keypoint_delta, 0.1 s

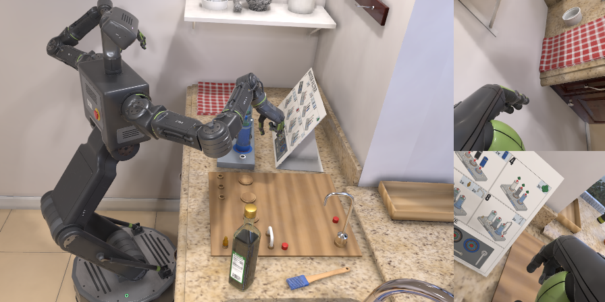R 219 837 1344, -1 100 0, 100 1 -8, 26, tips 15 18 124, 15 75 125, 7 44 74, -10 40 66, -21 39 60. L -388 771 1907, 1 100 0, -83 0 -55, 96, tips 15 12 123, 21 -106 124, 4 -106 125, -13 -107 122, -28 -104 102. Base. Camera 1022, 4 57 82, 100 -7 0

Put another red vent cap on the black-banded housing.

R527518448495499500504499495t500500500i500499500m500500499r500500500l500500499 L500500500500500500500500500 B500500500
